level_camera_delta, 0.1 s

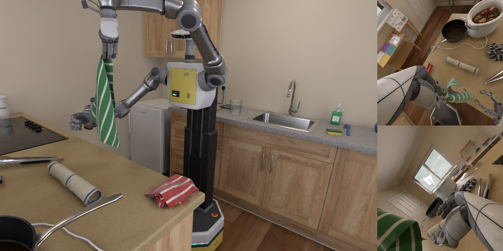R -492 315 1057, 70 7 -71, -71 0 -70, 42, tips 14 21 134, 25 80 135, 6 80 136, -11 81 132. L -350 -3 997, -20 87 45, -36 -50 79, 0, tips 17 -43 135, 26 -54 136, 6 -52 136, -11 -52 132. Base. Camera 1400, 1 28 96, 100 -4 0

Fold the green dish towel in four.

R500500500500500500501t500501501i500500500m500500500 L500500500500500500501t502482493i497511496m500505497 B500500500
